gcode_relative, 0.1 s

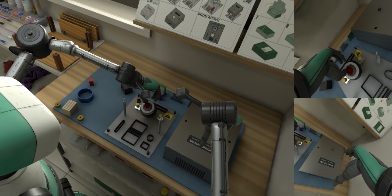R 582 -207 258, 0 -1 -100, 98 19 0, 96, tips 15 -12 123, 21 106 124, 4 106 125, -13 107 122, -28 104 102. L 591 99 107, 0 0 -100, -100 5 0, 25, tips 12 -31 122, 24 -72 125, 6 -71 125, -10 -40 65, -22 -40 56. Base. Camera 179 -357 811, 44 50 -75, 78 -62 4

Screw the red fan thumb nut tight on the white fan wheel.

T2 G91 G1 X0.0 Y0.0 Z0.0 A0.0 B0.0 C0.0 S46.2
T2 M100 (thumb) 0.6 1.8 0.2
T2 M100 (index) -0.1 1.1 0.1
